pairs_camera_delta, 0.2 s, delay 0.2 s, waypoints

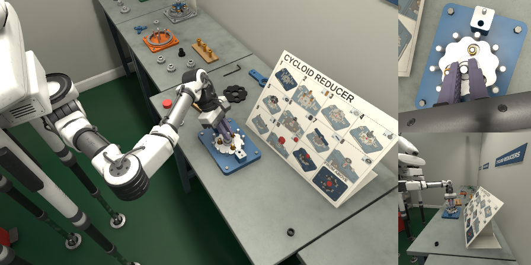R 97 4 987, 49 73 48, -53 69 -50, 12. Base. Camera 846, -9 -63 -77

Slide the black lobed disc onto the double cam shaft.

position x=-1 y=-10 z=-12 rotation rx=+0.0 ry=+0.0 rz=-0.2 grip=+4 | base forward=+0 left=+1 turn_left=+0.0
